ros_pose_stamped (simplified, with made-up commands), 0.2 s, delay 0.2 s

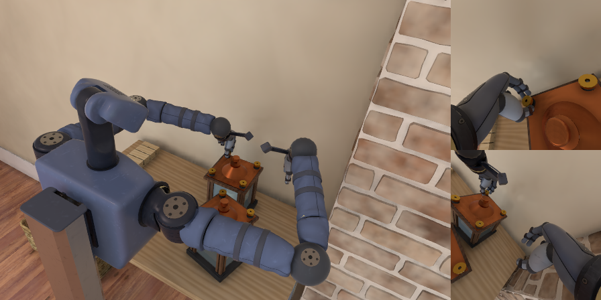R 476 -366 1203, 5 2 -100, 94 34 6, 37, tips 15 21 125, 23 72 125, 6 73 125, -10 40 66, -21 39 59. L 615 -71 1075, 5 2 -100, -96 -27 -5, 23, tips 15 -28 124, 23 -66 125, 6 -65 125, -10 -40 66, -22 -39 59. Base. Camera -450 -606 1994, 71 36 -61, 51 -86 7
right_pose: {position: {x: 0.4764, y: -0.3661, z: 1.2029}, orientation: {x: 0.575, y: 0.818, z: 0.024, w: 0.016}}
right_gripper: {position: 0.0367}
right_thumb: {thumb_x: 0.0148, thumb_y: 0.0209, thumb_z: 0.1248}
right_index: {index_x: 0.0234, index_y: 0.0724, index_z: 0.1255}
right_middle: {middle_x: 0.0061, middle_y: 0.0727, middle_z: 0.1254}
right_ring: {ring_x: -0.0101, ring_y: 0.0401, ring_z: 0.0657}
right_little: {little_x: -0.0212, little_y: 0.0394, little_z: 0.0592}
left_pose: {position: {x: 0.6150, y: -0.0711, z: 1.0754}, orientation: {x: -0.797, y: 0.604, z: -0.014, w: 0.023}}
left_gripper: {position: 0.0227}
left_thumb: {thumb_x: 0.0151, thumb_y: -0.0276, thumb_z: 0.1241}
left_index: {index_x: 0.0234, index_y: -0.0657, index_z: 0.1252}
left_middle: {middle_x: 0.0065, middle_y: -0.0649, middle_z: 0.1254}
left_ring: {ring_x: -0.0098, ring_y: -0.0403, ring_z: 0.0658}
left_little: {little_x: -0.0216, little_y: -0.0394, little_z: 0.0591}
base: {forward: 0.0000, left: 0.0000, turn_left: 0.000}

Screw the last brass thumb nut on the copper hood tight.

right_pose: {position: {x: 0.4765, y: -0.3658, z: 1.2032}, orientation: {x: 0.575, y: 0.818, z: 0.023, w: 0.016}}
right_thumb: {thumb_x: 0.0146, thumb_y: 0.0205, thumb_z: 0.1248}
right_index: {index_x: 0.0234, index_y: 0.0728, index_z: 0.1255}
right_middle: {middle_x: 0.0063, middle_y: 0.0731, middle_z: 0.1255}
right_ring: {ring_x: -0.0102, ring_y: 0.0400, ring_z: 0.0657}
right_little: {little_x: -0.0209, little_y: 0.0394, little_z: 0.0592}
left_pose: {position: {x: 0.6147, y: -0.0697, z: 1.0751}, orientation: {x: -0.489, y: 0.872, z: -0.022, w: 0.010}}
left_gripper: {position: 0.0027}
left_thumb: {thumb_x: 0.0208, thumb_y: -0.0688, thumb_z: 0.1040}
left_index: {index_x: 0.0202, index_y: -0.0443, index_z: 0.1169}
left_middle: {middle_x: 0.0052, middle_y: -0.0441, middle_z: 0.1151}
left_ring: {ring_x: -0.0098, ring_y: -0.0403, ring_z: 0.0628}
left_little: {little_x: -0.0206, little_y: -0.0393, little_z: 0.0561}
